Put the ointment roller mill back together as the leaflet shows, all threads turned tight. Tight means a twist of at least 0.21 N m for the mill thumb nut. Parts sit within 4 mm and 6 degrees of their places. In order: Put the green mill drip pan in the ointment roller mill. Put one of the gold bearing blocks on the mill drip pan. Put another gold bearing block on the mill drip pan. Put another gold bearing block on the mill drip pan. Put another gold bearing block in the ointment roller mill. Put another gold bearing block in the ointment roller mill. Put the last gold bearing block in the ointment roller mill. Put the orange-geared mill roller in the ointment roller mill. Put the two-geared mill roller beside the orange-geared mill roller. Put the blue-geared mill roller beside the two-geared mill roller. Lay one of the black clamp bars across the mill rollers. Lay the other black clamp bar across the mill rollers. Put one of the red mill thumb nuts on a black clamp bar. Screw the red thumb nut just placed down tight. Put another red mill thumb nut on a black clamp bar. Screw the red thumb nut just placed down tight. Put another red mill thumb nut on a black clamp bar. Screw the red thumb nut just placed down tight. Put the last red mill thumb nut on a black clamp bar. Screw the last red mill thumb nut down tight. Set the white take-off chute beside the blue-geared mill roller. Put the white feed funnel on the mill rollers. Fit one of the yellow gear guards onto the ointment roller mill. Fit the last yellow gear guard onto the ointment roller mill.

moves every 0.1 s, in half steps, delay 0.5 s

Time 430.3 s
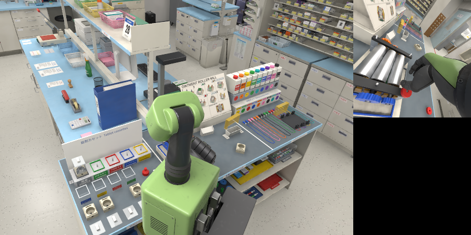C536 R523765549505600499594496534028t534530623i523573626m506573625r490540566e526698473

R513500506t479473500
R524500491498500495500t483474500
R526502477493504490500t484476499
R520502461493504488500t484479498
R507504448493504488500
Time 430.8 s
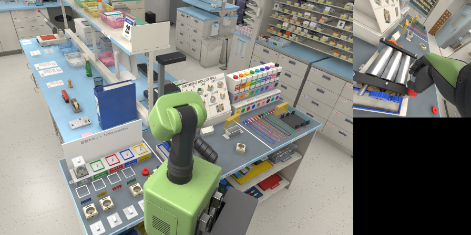C536 R520765553497600501593502538025t513533622i523573626m506573625r490540566e523696475

R491504445495500491500t477486497
R475506449t472487497
R463508461499492502500t470485497
R457508473499490506500t468482497
R454506472499486506500t466479497
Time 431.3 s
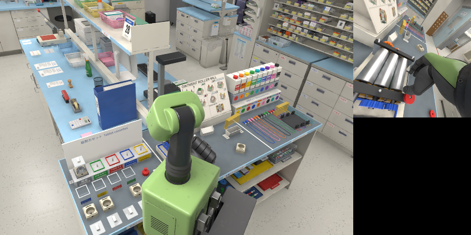C536 R524764552503600499594497534040t524518625i523573626m506573625r490540566e525697474

R453502463496482500500t467475497
R458500456493474497500t470471497
R470500455490468493500t471465497
R477500454488464492500t471459497
R482498454487464490500t472456498
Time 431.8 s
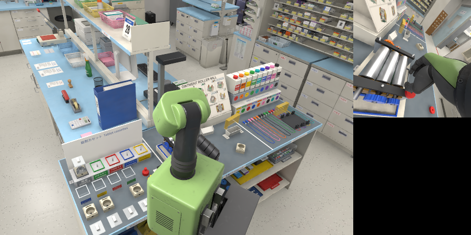C536 R520765552500600500593500536026t518531622i523573626m506573625r490540566e525699472

R483498452487466490500t473455498
R485498451488466488500
R485500451490466489500t474454497
R482500449492464489500t474454497
R481500451492462489500t473454498
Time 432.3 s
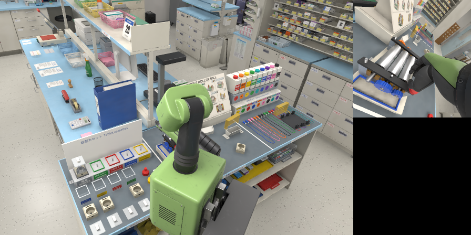C536 R516765553505600493581500559018t515540620i523573626m506573625r490540566e529702470

R484502455494460490500t473452499
R484502459495462491500t473450499
R484504459495462491500t475463503i500497500m500498500
R485504462497472492500t486482505i500489500m500490500
R488504464498484495500t490485505i500487500m500488500
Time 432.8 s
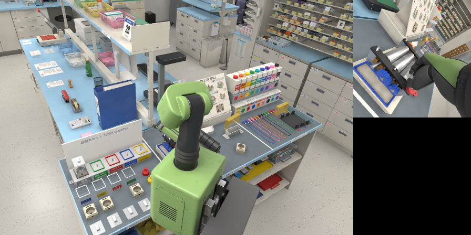C536 R516765552517598487562500578016t521542620i523573626m506573625r490540566e532703469

Rt490484506i500493500m500488500
R490502478t488484507i500494500m500494500
R492502485t488482507i500494498m500498499
Rt489489505i499488497m500495497r500500498
Rt489487506m500495498r500500497
